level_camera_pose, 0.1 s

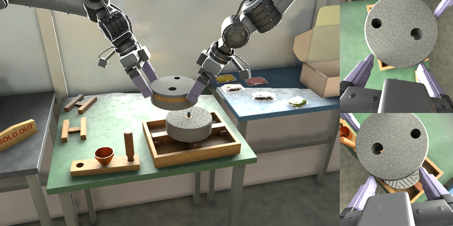R 74 425 856, -44 88 17, 37 1 93, 94. L -68 425 894, 46 89 -6, -13 0 -99, 94. Base. Camera 1346, -1 51 86, 100 2 0
R518606464456588517537501593094 L483606473546589494487500401094 B500500500

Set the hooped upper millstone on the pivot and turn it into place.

R520607464452584523545501589094 L495606471552585488479499402094
